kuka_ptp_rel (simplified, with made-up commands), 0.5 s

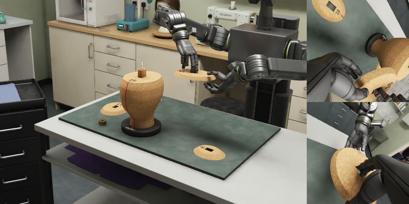R joints 119 39 -104 90 121 -57 -13, 550 -86 1113, 1 3 -100, 50 87 3, 74, tips 13 -11 103, 17 85 105, 5 67 109, -8 33 55, -18 33 50. L joints 93 34 -84 72 -41 66 -73, 583 17 1103, -18 -98 6, -14 8 99, 28, tips 13 -19 105, 18 -60 106, 3 -60 105, -10 -60 102, -23 -61 92. Torso joints 673. Base. Camera 1923 733 1591, -76 -54 -36, -59 81 2

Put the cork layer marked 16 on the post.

R: GRIP(75.0)
R: SET_index({index_x 4.0, index_y 3.9, index_z -2.2})
L: PTP_REL {A1 -0.05, A2 -0.54, A3 0.08, A4 0.20, A5 -0.25, A6 -0.60, A7 0.43}
L: GRIP(10.7)
L: SET_thumb({thumb_x 0.1, thumb_y -6.9, thumb_z 0.1})
L: SET_index({index_x 0.0, index_y 8.9, index_z 0.1})
L: SET_middle({middle_x 0.0, middle_y 7.6, middle_z 0.1})
L: SET_ring({ring_x 0.0, ring_y 5.8, ring_z 0.0})
L: SET_little({little_x 0.0, little_y 7.7, little_z 0.0})
